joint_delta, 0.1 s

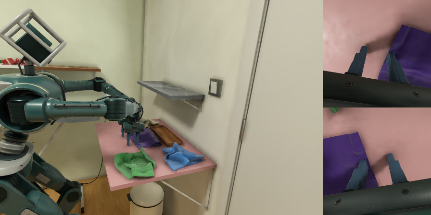R joints 92 18 -105 81 98 -78 -29, 491 -58 15, -6 -1 -100, -100 -1 6, 38. L joints 93 19 -106 83 99 -77 -28, 486 62 15, -7 -1 -100, 100 0 -7, 37. Torso joints 330. Base. Camera 230 -996 490, 40 88 -26, 91 -40 7

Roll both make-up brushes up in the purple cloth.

R500500501500502498500499 L500500501498502498498499 B500500500
